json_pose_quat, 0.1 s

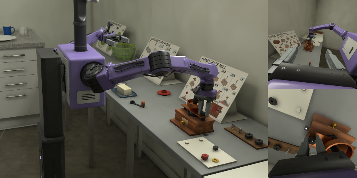R 594 -306 108, 0 0 -100, -58 81 0, 25. L 371 323 344, 31 -95 -7, -95 -30 -7, 94. Base. Camera -345 -1723 784, 35 88 -32, 93 -36 3
{"right": {"position": [0.594, -0.306, 0.108], "rotation": [0.000, -0.307, 0.952, -0.001], "gripper": 0.025}, "left": {"position": [0.371, 0.323, 0.344], "rotation": [0.382, 0.577, -0.449, 0.565], "gripper": 0.094}, "base": [0.000, 0.000, 0.000]}

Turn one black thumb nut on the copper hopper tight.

{"right": {"position": [0.595, -0.306, 0.108], "rotation": [0.000, -0.175, 0.985, -0.001], "gripper": 0.019}}
